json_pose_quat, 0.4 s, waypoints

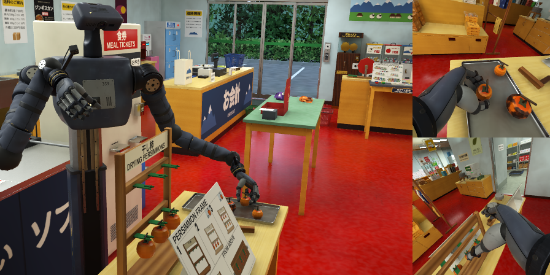R 482 -131 522, 44 65 -62, 86 -51 8, 96, tips 15 -12 123, 21 106 124, 4 106 125, -13 107 122, -28 104 102. L 343 567 36, 44 -54 -72, -73 -68 6, 36, tips 15 -21 124, 24 -72 125, 6 -72 125, -10 -40 60, -21 -40 55. Base. Camera 1726 -491 771, -82 50 -25, 51 86 3
{"right": {"position": [0.482, -0.131, 0.522], "rotation": [0.182, -0.774, -0.460, -0.396], "gripper": 0.096, "thumb": [0.015, -0.012, 0.123], "index": [0.021, 0.106, 0.124], "middle": [0.004, 0.106, 0.125], "ring": [-0.013, 0.107, 0.122], "little": [-0.028, 0.104, 0.102]}, "left": {"position": [0.343, 0.567, 0.036], "rotation": [0.174, 0.854, -0.360, 0.332], "gripper": 0.036, "thumb": [0.015, -0.021, 0.124], "index": [0.024, -0.072, 0.125], "middle": [0.006, -0.072, 0.125], "ring": [-0.010, -0.040, 0.060], "little": [-0.021, -0.040, 0.055]}, "base": [0.000, 0.000, 0.000]}

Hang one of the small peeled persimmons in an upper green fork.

{"right": {"position": [0.482, -0.132, 0.522]}, "left": {"position": [0.349, 0.557, 0.111], "rotation": [0.178, 0.850, -0.371, 0.329], "gripper": 0.021, "thumb": [0.016, -0.035, 0.121], "index": [0.023, -0.065, 0.124], "middle": [0.006, -0.066, 0.123], "ring": [-0.010, -0.040, 0.058], "little": [-0.021, -0.041, 0.051]}}
